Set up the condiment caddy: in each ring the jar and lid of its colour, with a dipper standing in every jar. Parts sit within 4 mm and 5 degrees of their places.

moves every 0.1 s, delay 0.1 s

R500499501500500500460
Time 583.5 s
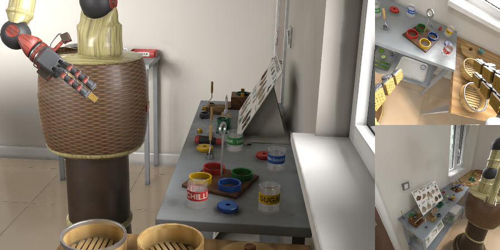C517 R437585602579558482508461408132e401454663

R506502498501501501460
R515506494502501501460
R526512489503503502500
R535518484504506504460
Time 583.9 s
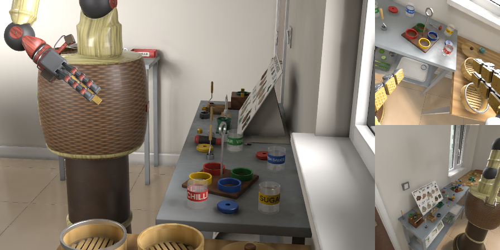C517 R442588599578560482507464407124e404455660

R541520483505508504460
R542520483507510504460
R540520482508512505461
R539519482508513506500
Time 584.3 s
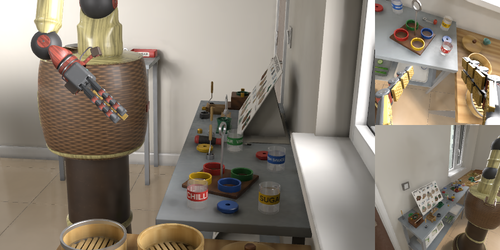C517 R460598590571567479496474403088e416459653

R538519483508514505500
R537518483508514505500
R537519483508514506500
R537519482509513506500
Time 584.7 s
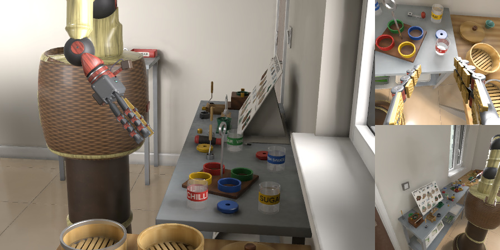C517 R474606583562575476481485403068e426461650

R538519482509512506500
R538519482509512506500
R536517484508510505500
R531515486506508504500
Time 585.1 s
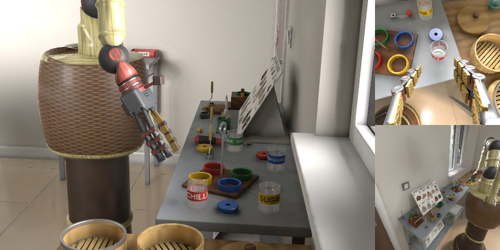C517 R491615575551583478466496406068e440466642

R523511489504505503500
R516506493502503502500
R508502496501502501500
R502499499
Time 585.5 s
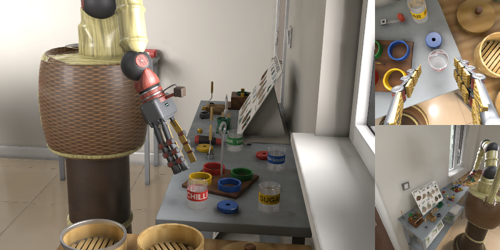C517 R500620571546587480460500409068e450470636

hold
hold
hold
hold
hold
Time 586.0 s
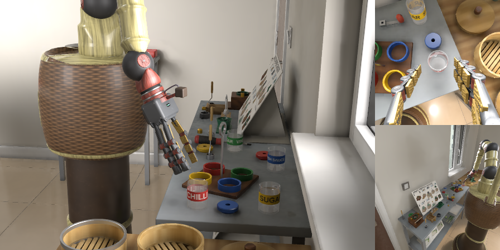C517 R500620570545587480459500409068e451470636

R499497503
hold
hold
hold
hold
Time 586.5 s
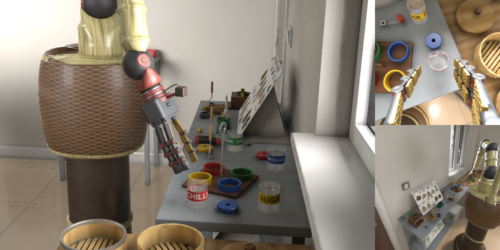C517 R500620571545587480459500409068e451470636

R503509498
R507519496
R511525496
R512523495499500500500
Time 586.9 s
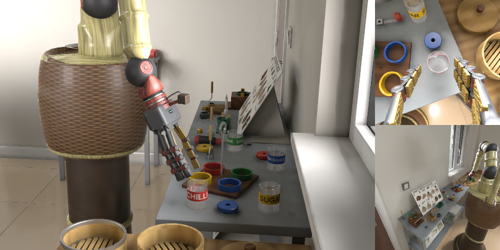C517 R503626569545587480459501409068e452474634

R508518497
R505511499
hold
R500499501
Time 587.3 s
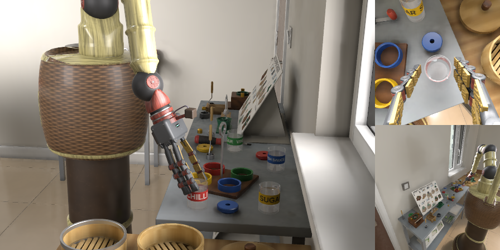C517 R507633568545587480459500409068e455482631

hold
hold
R499499501500500500477
hold
hold
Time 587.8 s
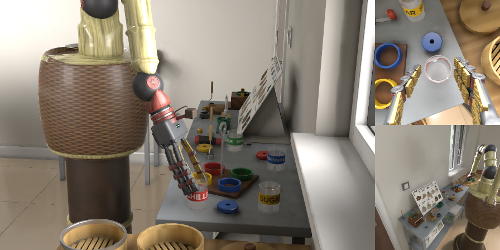C517 R507633568545587480459500409068e456482631

hold
hold
hold
hold
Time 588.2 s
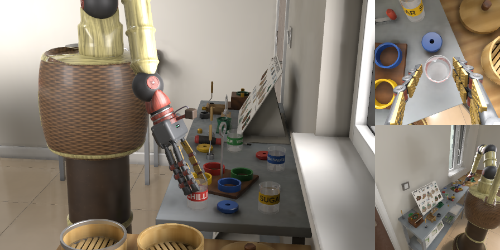C517 R506633568545587480459500409059e456482631

hold
hold
hold
hold
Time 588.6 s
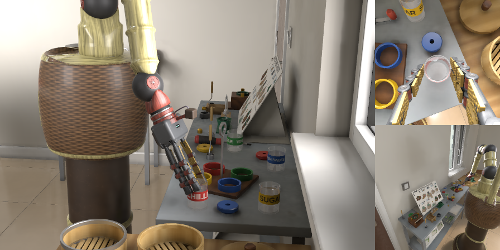C517 R506633568545587480459500409053e456482631

hold
R499498501500500500490
hold
hold
hold
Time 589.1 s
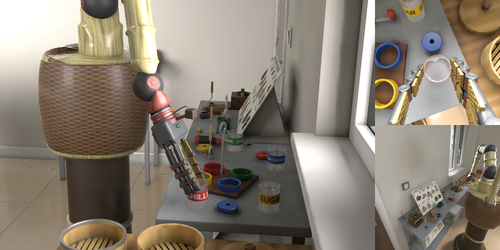C517 R506633568545587480459500409052e456482631

hold
hold
R499485502
R499472504
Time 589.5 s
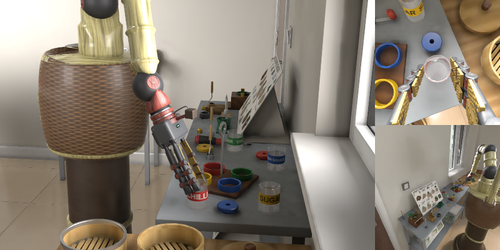C517 R506632568545587480459500409052e455481632

R498460513
R496458527500500500500
R495468541500501499500
R496482551
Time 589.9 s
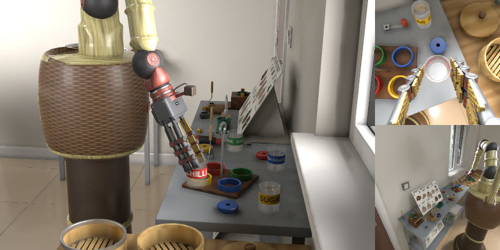C517 R506618575545587479458499409052e454469638

R499493556
R504496555
R511499554501499500500
R517498552501497500500
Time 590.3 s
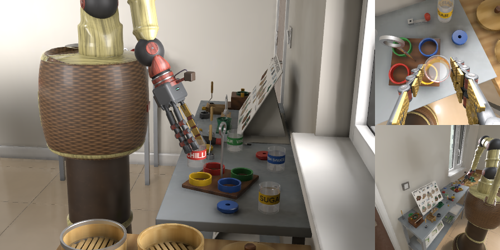C517 R507615597546586478458499409052e453462654

R523499550500495500500
R525502547500495500500
R523509540501495500500
R517514530501495499500
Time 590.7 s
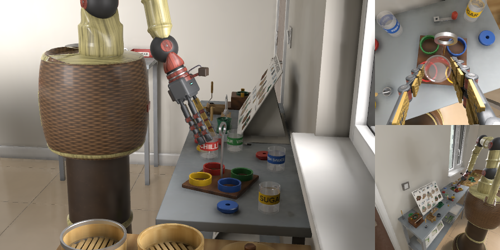C517 R517616618546587481463499407052e457462667

R509516516
R502514506
R499507501
hold
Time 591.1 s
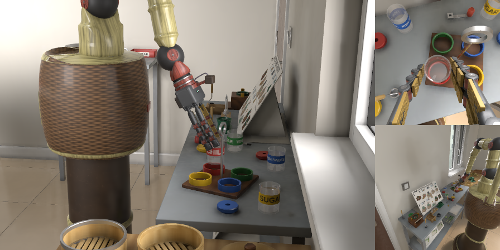C517 R521624623547587484467500406052e460468669

hold
R499498502
R499499501
R498500500
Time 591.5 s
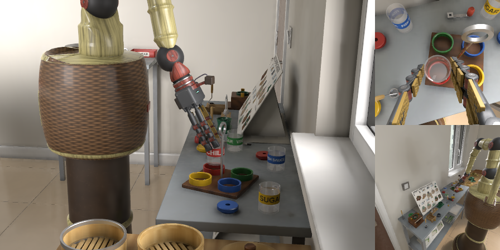C517 R521623623547586483467500406052e460468669

R497502500
R497503501
R498504501
R499503501
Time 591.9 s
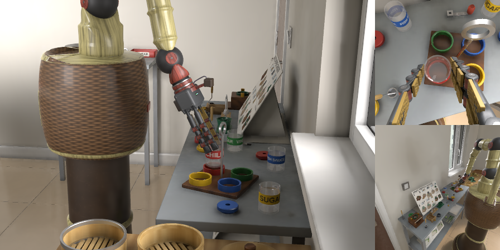C517 R520626623547587483467500406052e460470669

R499504501
R499504502
R499504502
R499504502
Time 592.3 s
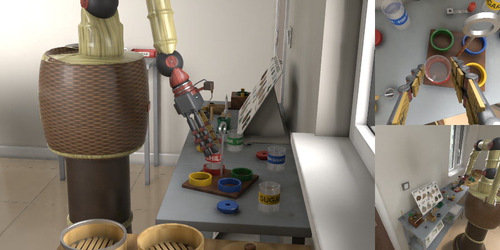C517 R520628623547587483466500406052e461472668

R499505501
R499504501
R499503501
R499503502
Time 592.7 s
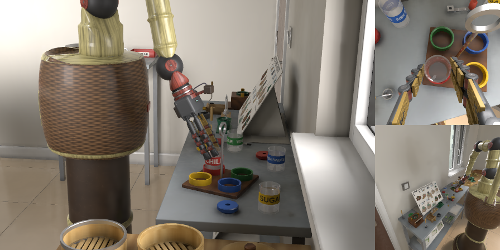C517 R520630623547587483467500406052e461474668

R499498501
hold
hold
hold
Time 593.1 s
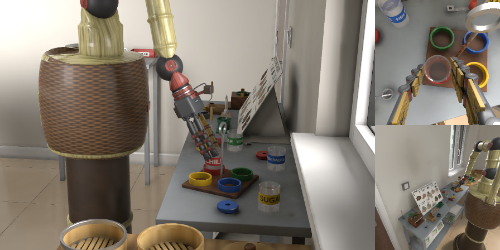C517 R520630623547587483467500406052e461474668

hold
hold
R499498501500500500513
hold
hold
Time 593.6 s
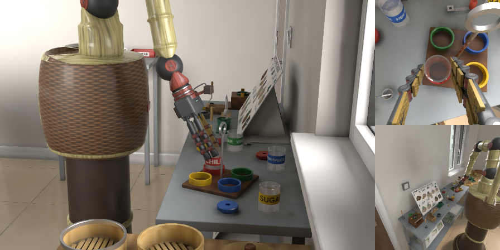C517 R520630623547587483467500406052e461474668

hold
hold
hold
hold
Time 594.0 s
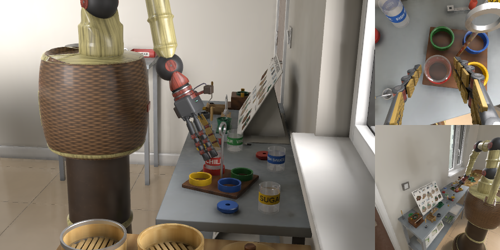C517 R520630623547587483467500406065e461474668

hold
R500486503
R501473506500498500500
R505466517500492502500
R509470529501487504500
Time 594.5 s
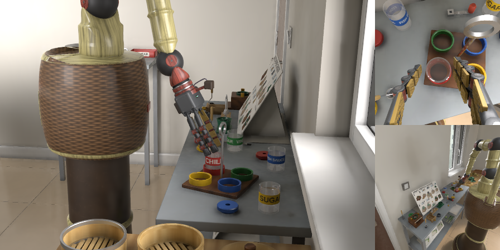C517 R520625624547586484467500405065e460470669

R513479534502483506500
R513489535502482507500
R512496534501481507500
R511497533501481506500
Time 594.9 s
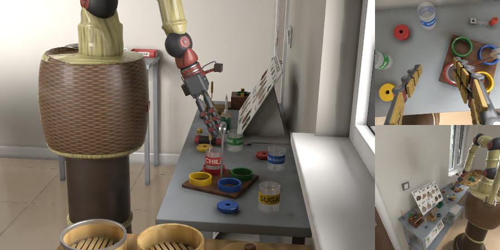C517 R525616636543590495489499401065e466458671

R510497533501481506500
R509498532500481506500
R509498532499481506500
R510498531499482506500
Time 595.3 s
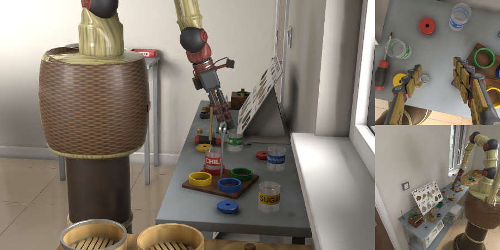C517 R531615651533594506520499402065e478453673

R510498531498482506500
R510498532498481506500
R511498533498481506500
R511500533498482505500
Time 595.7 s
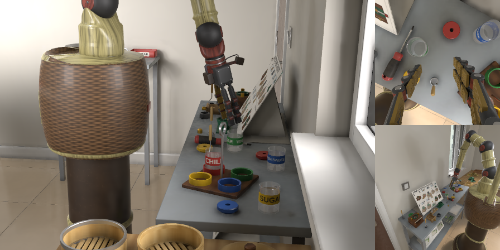C517 R535615662523597510542499409065e486450676

R511503532498484504500
R509504528498487503500
R506507519499491501500
R504509511500496500500
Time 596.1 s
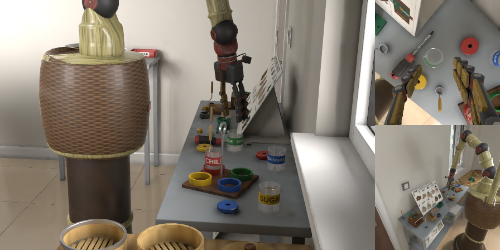C517 R540616675514598511562500422065e495451684

R501506505
hold
hold
hold
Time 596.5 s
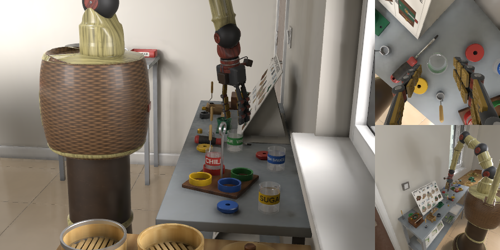C517 R541619678513599511565500424065e497453685

hold
R499499500500499500500
R498505500
R497515500
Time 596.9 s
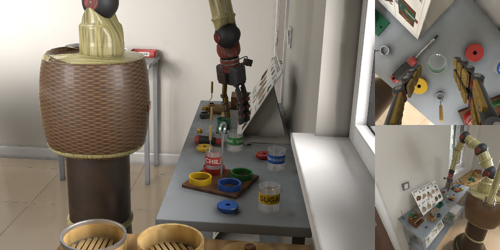C517 R541619678513598512566500425065e498454684

R497523501
R498526502
R500522502
R500515502
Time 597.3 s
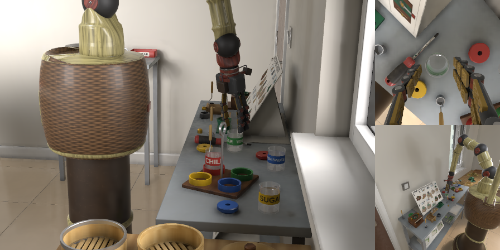C517 R541628678513599512566500425065e501460683

R500508502
hold
hold
hold
